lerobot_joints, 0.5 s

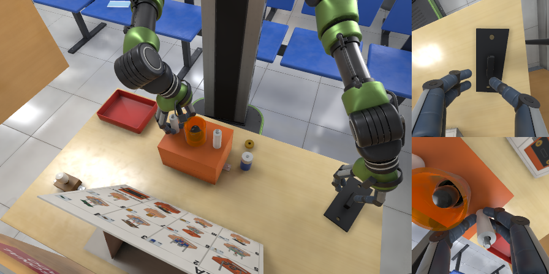R joints -19 15 71 33 -99 71, 500 -28 127, 5 -6 -100, 63 -77 8, 10, tips 0 -13 144, 12 13 146, -12 15 146. L joints 24 17 58 -29 -46 -130, 541 461 65, -2 -4 -100, 52 85 -5, 31, tips 0 24 144, 12 -23 146, -12 -23 146. Torso joints 806. Base. Camera 888 181 693, -54 -17 -82, -28 96 -2
{"right_j1.pos": -18.6, "right_j2.pos": 15.4, "right_j3.pos": 70.9, "right_j4.pos": 33.1, "right_j5.pos": -98.8, "right_j6.pos": 70.6, "right_grip.pos": 8, "right_thumb_x.pos": 0.0, "right_thumb_y.pos": -13.3, "right_thumb_z.pos": 144.2, "right_index_x.pos": 11.5, "right_index_y.pos": 12.9, "right_index_z.pos": 145.8, "right_middle_x.pos": -11.5, "right_middle_y.pos": 15.2, "right_middle_z.pos": 146.0, "left_j1.pos": 23.7, "left_j2.pos": 17.0, "left_j3.pos": 57.8, "left_j4.pos": -28.6, "left_j5.pos": -46.4, "left_j6.pos": -130.3, "left_grip.pos": 24, "left_thumb_x.pos": 0.0, "left_thumb_y.pos": 24.3, "left_thumb_z.pos": 144.2, "left_index_x.pos": 11.5, "left_index_y.pos": -23.4, "left_index_z.pos": 146.0, "left_middle_x.pos": -11.5, "left_middle_y.pos": -23.4, "left_middle_z.pos": 146.1, "t1.pos": 805.7, "forward.pos": 0.0, "left.pos": 0.0, "turn_left.pos": 0.0}

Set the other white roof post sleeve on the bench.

{"right_j1.pos": -18.6, "right_j2.pos": 14.0, "right_j3.pos": 87.0, "right_j4.pos": 35.1, "right_j5.pos": -109.7, "right_j6.pos": 78.8, "right_grip.pos": 0, "right_thumb_x.pos": 0.0, "right_thumb_y.pos": 6.7, "right_thumb_z.pos": 134.2, "right_index_x.pos": 11.5, "right_index_y.pos": -3.1, "right_index_z.pos": 138.8, "right_middle_x.pos": -11.5, "right_middle_y.pos": -2.2, "right_middle_z.pos": 138.8, "left_j1.pos": 7.8, "left_j2.pos": 3.8, "left_j3.pos": 86.7, "left_j4.pos": -18.4, "left_j5.pos": -57.7, "left_j6.pos": -149.4, "left_grip.pos": 27, "left_thumb_x.pos": 0.0, "left_thumb_y.pos": 26.4, "left_thumb_z.pos": 145.1, "left_index_x.pos": 11.5, "left_index_y.pos": -25.1, "left_index_z.pos": 145.9, "left_middle_x.pos": -11.5, "left_middle_y.pos": -25.0, "left_middle_z.pos": 145.9, "t1.pos": 805.8, "forward.pos": 0.0, "left.pos": 0.0, "turn_left.pos": 0.0}
